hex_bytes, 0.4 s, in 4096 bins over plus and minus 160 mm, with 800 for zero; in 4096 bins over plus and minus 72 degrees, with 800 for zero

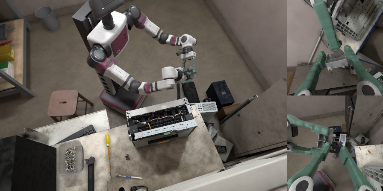R 243 960 571, 66 70 28, 4 33 -94, 24. L 260 962 613, 6 35 -94, -75 64 19, 48. Camera 1216, -3 90 43, 100 3 0

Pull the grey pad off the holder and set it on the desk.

4318DB6337C87966FDDCD78C86E7F97E98777959EB
